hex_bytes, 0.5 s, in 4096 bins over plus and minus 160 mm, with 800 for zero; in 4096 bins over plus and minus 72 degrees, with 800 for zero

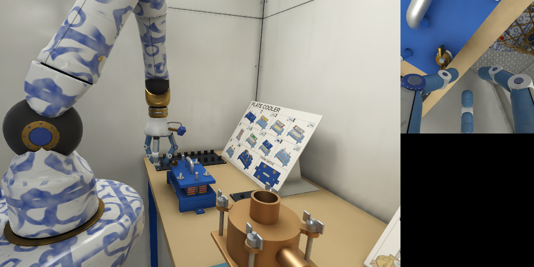R -127 279 710, 0 100 0, -88 0 -48, 33, tips 0 -23 146, 22 13 147, -22 13 146. Base. Camera 1232, 1 25 97, 100 -2 0

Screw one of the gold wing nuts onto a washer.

8E47745978048018ACC898008128027E37F37FF81E7F77FF800800800
